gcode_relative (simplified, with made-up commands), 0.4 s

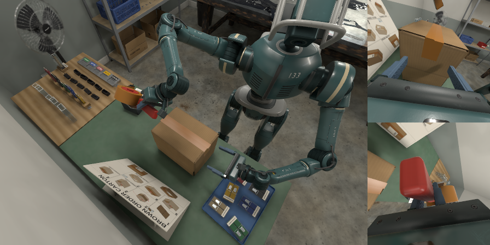R 494 -425 1238, 29 -67 -69, 58 -45 68, 22. L 469 -88 1027, -10 -97 -23, -99 10 2, 102. Base. Camera 791 -52 1830, -45 -27 -85, -48 88 -3

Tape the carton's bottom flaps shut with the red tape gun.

T1 G91 G1 X-0.2 Y-78.1 Z-54.4 A-2.1 B10.8 C3.5 S1.9
T2 G91 G1 X5.5 Y4.9 Z-41.0 A-2.7 B-0.2 C-3.9 S101.7
